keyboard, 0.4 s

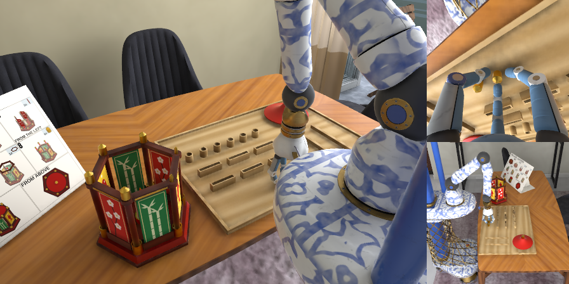R 190 600 698, -1 100 1, -88 -1 48, 31, tips 0 -24 147, 20 12 147, -21 12 146. Base. Camera 1366, -1 57 82, 100 1 0

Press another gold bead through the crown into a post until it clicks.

> a1 f1 s1 x8 thumb 0 2 0 index -2 -1 0 middle 2 -1 0
